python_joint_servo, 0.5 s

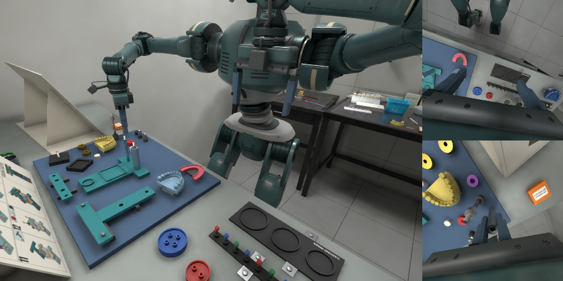R joints 94 86 -105 122 -96 80 -117, 338 -380 921, 0 0 -100, -45 -89 0, 19. L joints 115 48 -89 128 115 -95 81, 317 155 1105, 0 0 -100, 0 100 0, 110. Torso joints 412. Base. Camera 759 342 1249, -72 -52 -46, -60 80 3
right.servo_j([1.633, 1.507, -1.840, 2.128, -1.677, 1.399, -2.043])
right.gripper.move(0.019)
left.servo_j([2.000, 0.841, -1.556, 2.231, 2.004, -1.655, 1.412])
left.gripper.move(0.110)
torso.move(0.412)
base.move(0.000, 0.000, 0.000)

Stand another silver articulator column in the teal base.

right.servo_j([1.802, 1.107, -1.798, 2.021, -1.480, 1.510, -1.967])
right.gripper.move(0.000)
left.servo_j([2.001, 0.841, -1.556, 2.230, 2.005, -1.656, 1.411])
